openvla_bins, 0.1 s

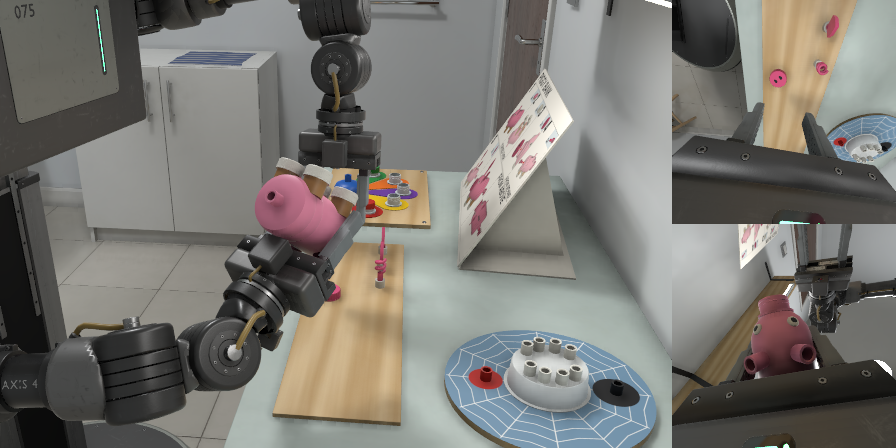R -11 -9 785, 53 -68 51, -82 -24 53, 65. L 4 -14 983, -2 96 26, 97 8 -21, 54. Camera 1305, 1 -92 -40

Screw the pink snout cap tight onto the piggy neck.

128 128 128 128 128 128 128 125 142 135 135 106 119 126
